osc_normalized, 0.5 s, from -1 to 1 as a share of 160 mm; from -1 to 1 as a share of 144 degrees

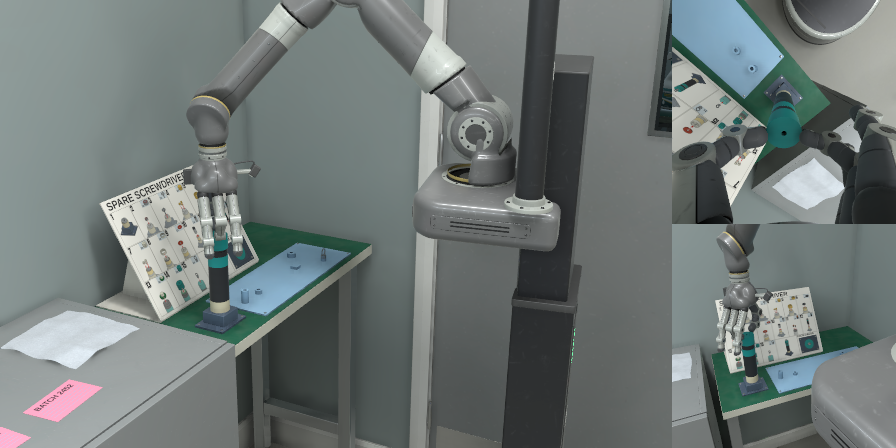R 612 90 211, -1 0 -100, -55 83 1, 38, tips 0 -32 158, 30 94 177, 0 29 160, -30 95 176. Base. Camera -199 1776 899, 29 -90 -34, -95 -30 0

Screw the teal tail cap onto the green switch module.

[0.004, -0.005, -0.002, 0.000, 0.000, -0.429, 0.69, 0.000, 0.000, 0.000, 0.000, 0.000, 0.000, 0.000, 0.000, 0.000, 0.000, 0.000, 0.000, 0.000, 0.000, 0.000]
